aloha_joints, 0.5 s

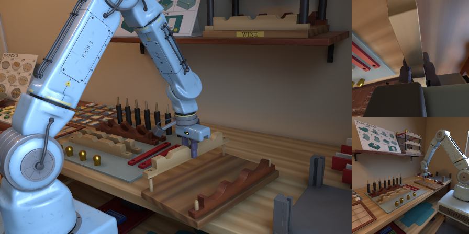R joints 11 32 0 119 -10 34 -9, 491 -84 85, 0 -1 -100, -16 -99 1, 22. Torso joints 585. Camera -258 -655 492, 74 60 -30, 61 -79 -6
[0.197, 0.555, 0.008, 2.074, -0.174, 0.592, -0.160, 0.30, 0.585]

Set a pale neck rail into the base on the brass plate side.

[0.190, 0.597, 0.004, 2.096, -0.154, 0.505, -0.129, 0.00, 0.585]
